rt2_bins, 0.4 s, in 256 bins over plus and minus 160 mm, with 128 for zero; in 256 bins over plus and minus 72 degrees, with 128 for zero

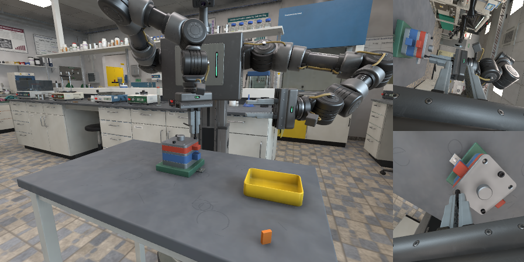R 381 52 123, 0 0 -100, 68 -73 0, 4. L 403 226 200, 26 -97 0, 0 0 100, 24. Camera 987 234 267, -94 -27 -23, -27 96 0

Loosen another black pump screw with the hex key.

0 129 128 128 128 128 140 255 128 128 128 128 128 128 198
